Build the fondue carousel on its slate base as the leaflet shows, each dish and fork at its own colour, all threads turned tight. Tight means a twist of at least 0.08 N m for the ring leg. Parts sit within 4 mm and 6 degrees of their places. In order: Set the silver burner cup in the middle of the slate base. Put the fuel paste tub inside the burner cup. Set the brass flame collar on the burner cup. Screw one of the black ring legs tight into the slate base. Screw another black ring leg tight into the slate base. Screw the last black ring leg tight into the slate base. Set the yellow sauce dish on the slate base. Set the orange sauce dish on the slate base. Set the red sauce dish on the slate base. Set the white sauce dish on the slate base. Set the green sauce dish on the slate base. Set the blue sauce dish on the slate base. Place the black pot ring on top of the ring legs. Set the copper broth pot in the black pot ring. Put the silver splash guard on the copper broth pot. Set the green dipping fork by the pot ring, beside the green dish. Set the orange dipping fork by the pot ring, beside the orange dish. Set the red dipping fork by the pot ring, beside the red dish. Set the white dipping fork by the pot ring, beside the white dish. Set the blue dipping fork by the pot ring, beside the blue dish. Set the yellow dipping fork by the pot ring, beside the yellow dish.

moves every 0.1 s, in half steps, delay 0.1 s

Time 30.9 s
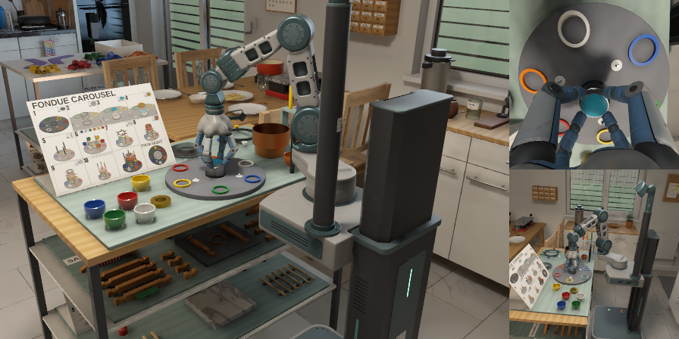C523 R469647624500600500465500406049t500467657i534500657m500535658r466500657e529544610

Rt500494500i505500500m500505500r495500500
Rm500502500
R500496500t500490500i510500500m500509500r490500500
R498488496m500509500r490500500
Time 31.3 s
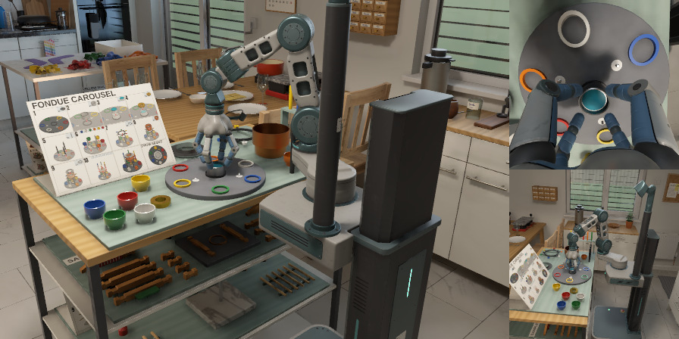C523 R469647624500600500465500406061t500460657i540500657m500540658r461500657e529544610

R488482484500502500500
R473480462
R452486439500506500500
R433492417500512500500
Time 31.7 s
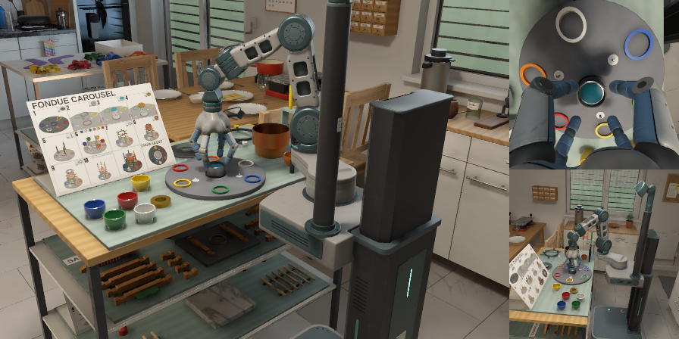C523 R466644620500600500465500407079t500451657i549500657m500549658r451500658e529544608

R420500405500520500500
R416508401500522500500
R417512398500524500500
R421510396500524500500e421520461
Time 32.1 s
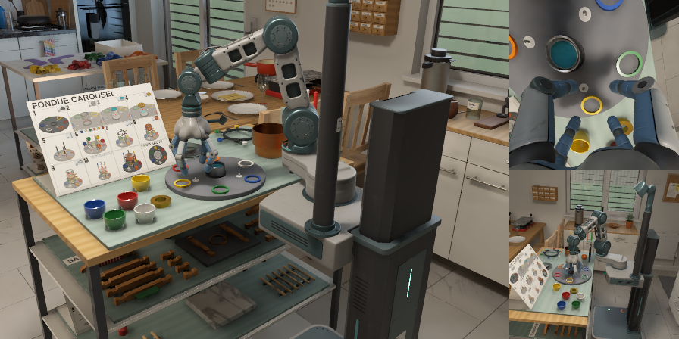C523 R451644602500600500453500411080t500451657i549500657m500549658r451500658e515545602

R427512400500520500500
R437520411498516501500
R451526431499510503500
R469530455
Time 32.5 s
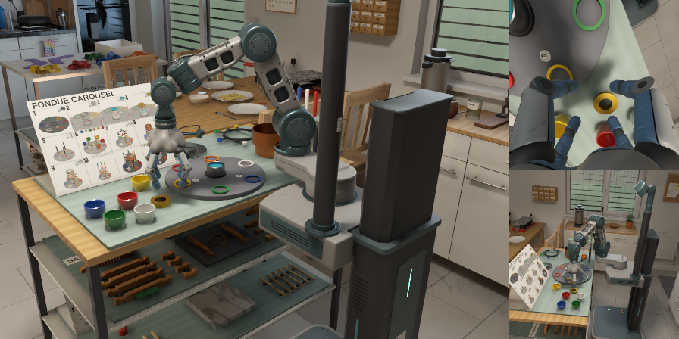C523 R436647581501600500441501419080t500451657i549500657m500549658r451500658e499549593

R486524480
R496516495
R499508498498500501500
R502504499
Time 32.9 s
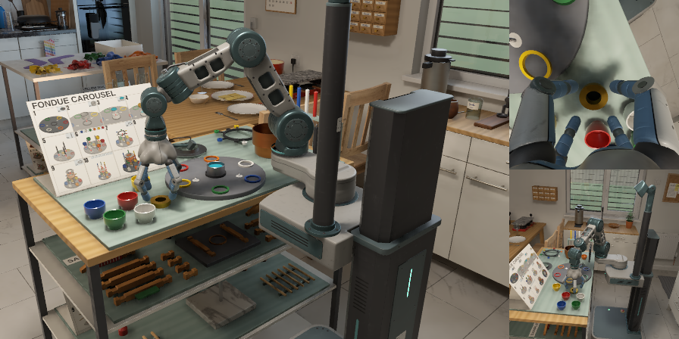C523 R432652575500600500439500421080t500451657i549500657m500549658r451500658e493552589

hold
hold
hold
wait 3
R499512503
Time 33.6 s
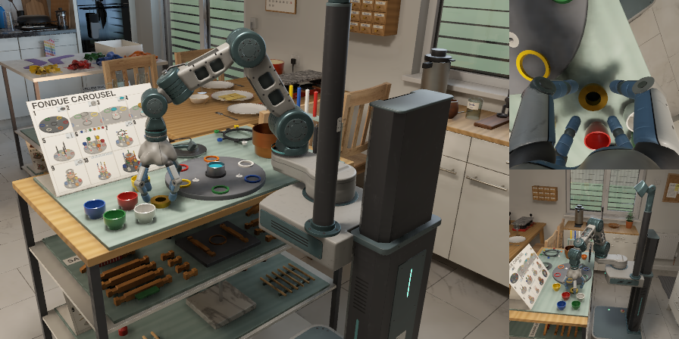C523 R432653575500600500439500421080t500451657i549500657m500549658r451500658e493552590

R499524503t500506500i494500500m500494500r506500500
R499532503t500512500i488500500m500487500r512500500
R501530502t500512500i488500500r512500500
R501518502t500512500i488500500m500487500r512500500
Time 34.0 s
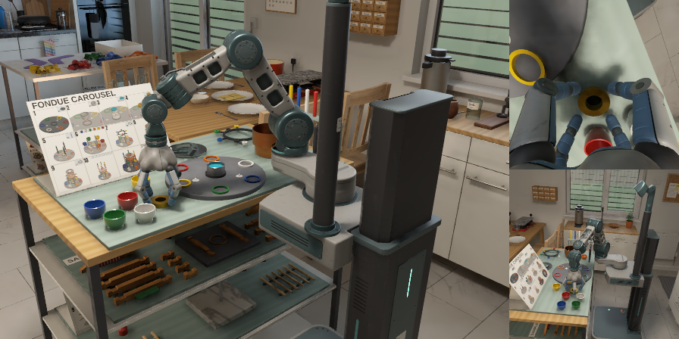C523 R432657575500600500439500421065t500459657i542500657m500542658r457500658e491553589

Rt500512500i488500500m500487500r512500500
R500500500t500500499i495500500m500499500r512500500
Rt500504498i494500498m500492497r506500498
Rt500509496i486500494m500484493r513500494
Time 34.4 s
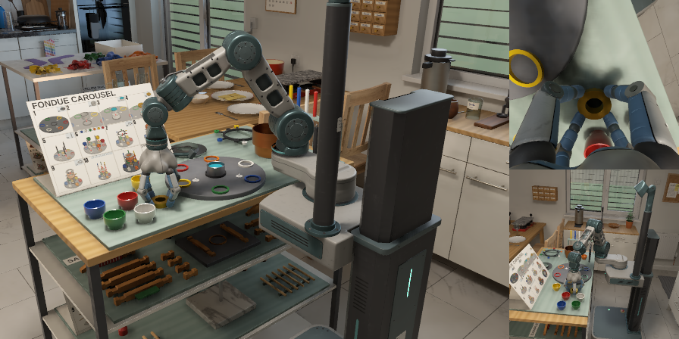C523 R432659575500600500439500421055t500464658i537500659m500537659r464500659e491554589

Rt500514495i480500491m500478491r518500491
Rt500513496m500480492
Ri481500493
R500500500t500512496
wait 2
R501490502
R505478506
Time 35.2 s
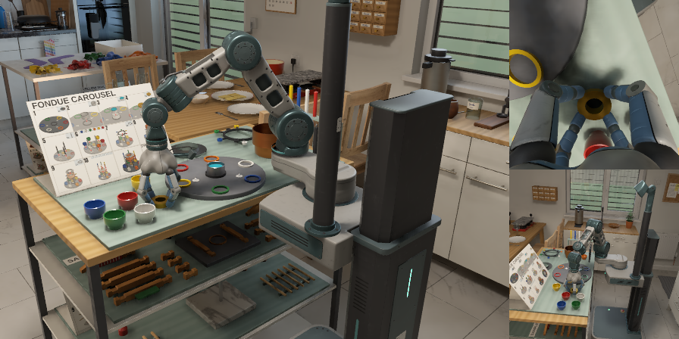C523 R432659575500600500439500421052t500465657i536500657m500536658r465500657e490554589

R523468524
R543464548
R564462571
R576464588
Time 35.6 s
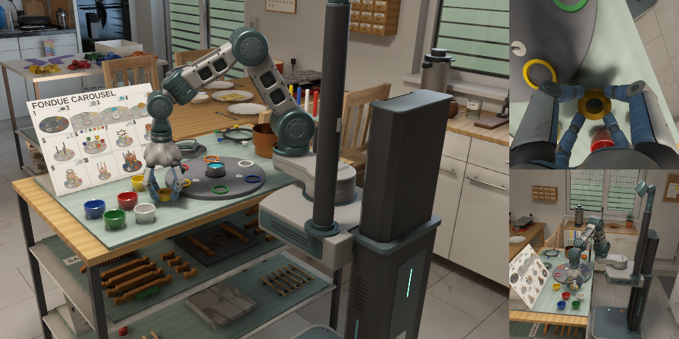C523 R436653580500600500439500421052t500465657i536500657m500536658r465500657e497551593

R580466597
R579468602
R577466603
R571466601
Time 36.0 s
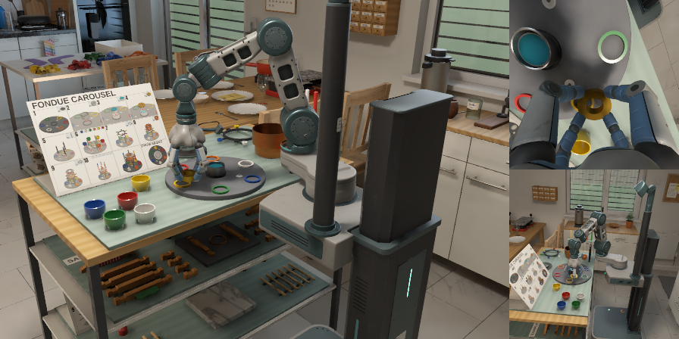C523 R452646600499600499439499421052t500465657i536500657m500536658r465500657e515545602

R566476595
R558490583
R541506558
R523518533
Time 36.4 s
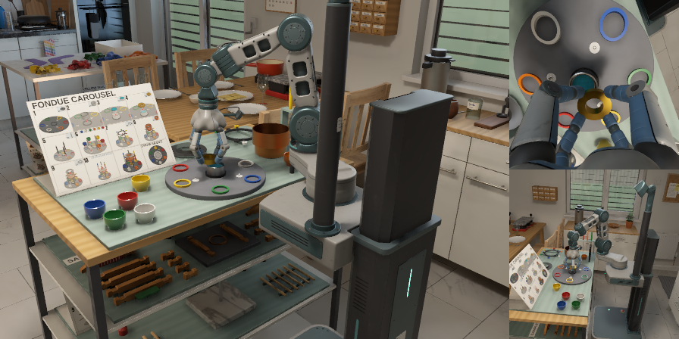C523 R466642619499600499439499421052t500465657i536500657m500536658r465500657e529544608

R509520514
R502512504
R501504502
R500502500
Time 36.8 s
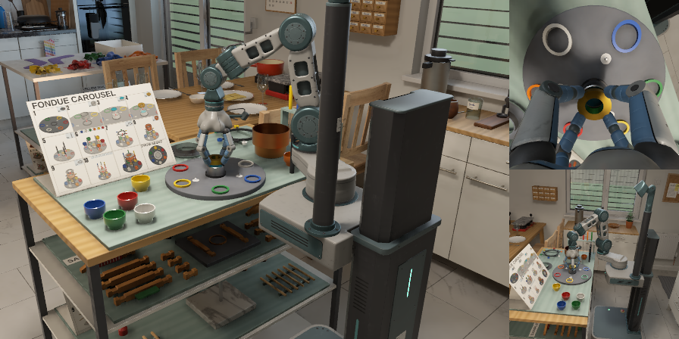C523 R469645624500600499439499421052t500465657i536500657m500536658r465500657e530544609

hold
hold
hold
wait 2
R502504499504500505500
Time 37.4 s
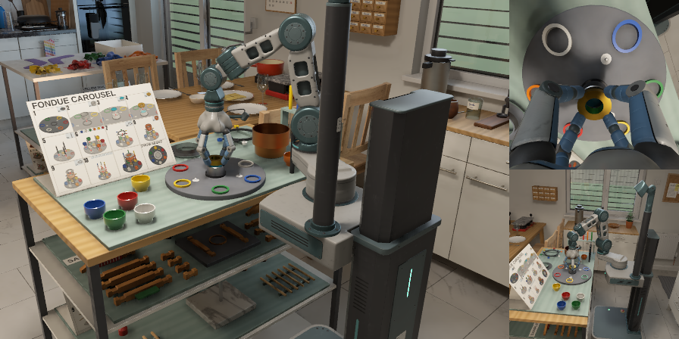C523 R469645624500600500439500421052t500465657i536500657m500536658r465500657e530544609

R502506499508500512500m501480492
R502508499507500510500
R502506499505500506500m501480492
R503506496m501480492
